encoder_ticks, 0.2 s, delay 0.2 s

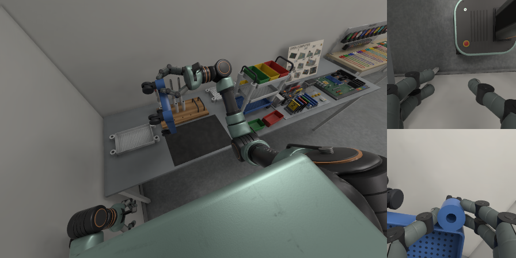R joints 30 13 97 103 -87 3, 528 -72 481, 1 100 2, 83 -2 55, 23, tips 0 -21 145, 12 19 145, -12 19 145. L joints -35 8 134 16 -95 1, 237 218 76, 3 -16 -99, -99 10 -5, 46, tips 0 32 146, 12 -31 147, -12 -31 147. Torso joints 769. Base. Head -22 55. Camera 120 -28 768, 53 -21 -82, -37 -93 0
2393,2191,3151,3218,1053,2087,23,0,-21,145,12,19,145,-12,19,145,1646,2144,3575,2228,963,2057,46,0,32,146,12,-31,147,-12,-31,147,769,0,0,2048,1798,2674

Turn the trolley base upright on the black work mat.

2333,2370,3125,3385,1086,1998,8,0,9,130,12,-6,134,-12,-4,135,1646,2143,3575,2227,963,2057,45,0,32,146,12,-32,146,-12,-31,147,769,0,0,2048,1798,2674
